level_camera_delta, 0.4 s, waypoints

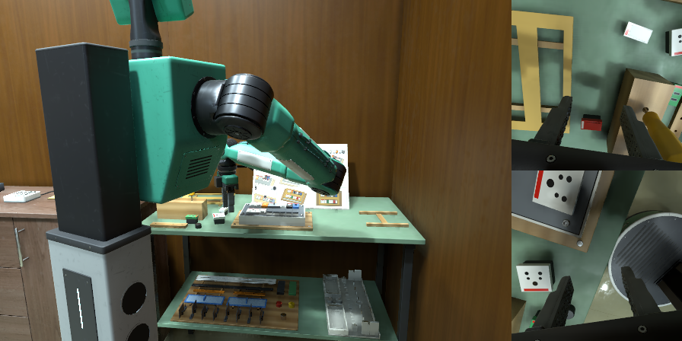R -105 369 1199, 0 100 0, 37 0 -93, 56. L -222 302 1439, 0 100 -1, -14 -1 -99, 56. Base. Camera 459, 0 20 98, 100 2 0

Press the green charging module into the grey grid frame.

R415500524500439501500 L472500563501500500500 B500500500
